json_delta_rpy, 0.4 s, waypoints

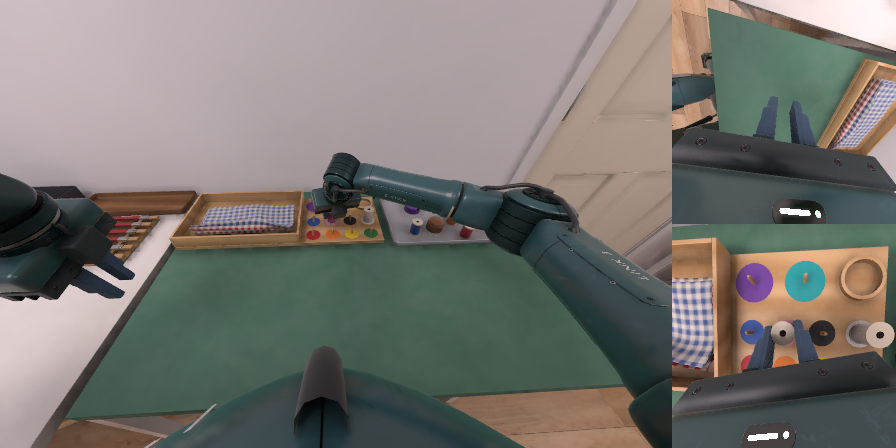R 601 -13 44, 49 10 -86, 22 -98 2, 27. L 318 312 152, 15 0 -99, 99 0 15, 18. Base. Camera 113 -4 437, 75 -3 -66, -4 -100 0

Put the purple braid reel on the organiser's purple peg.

{"right": {"position": {"x": 0.0, "y": 0.0, "z": 0.3}, "grip": 0.35}, "base": {"forward": 0.0, "left": 0.3, "turn_left": 0.0}}
